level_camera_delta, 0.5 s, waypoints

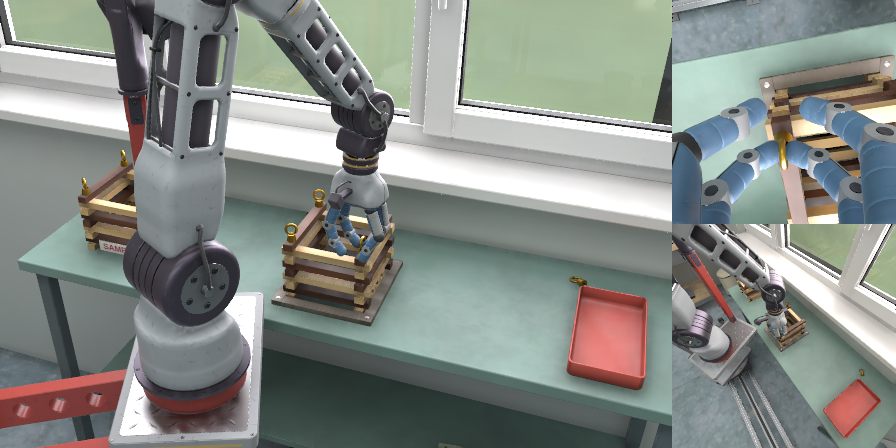R 36 711 1104, -2 100 -4, -88 0 48, 23, tips 19 -20 147, 18 20 147, -18 7 145, -18 -9 145. Base. Camera 1584, 0 52 86, 100 0 0

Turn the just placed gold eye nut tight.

R490501518503638497501i500500500m500484491r500517491 B500500500
